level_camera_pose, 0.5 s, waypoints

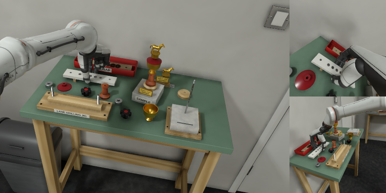R -162 623 892, 0 100 5, 14 -5 99, 43, tips 21 34 176, 34 98 178, 9 98 178, -14 58 91, -31 56 83. Camera 1513, 7 62 78, 99 -11 0
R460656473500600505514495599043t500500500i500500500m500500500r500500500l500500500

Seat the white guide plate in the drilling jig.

R460652473501600505514495599028t503537489i498482495m500482494r500501492l501502493
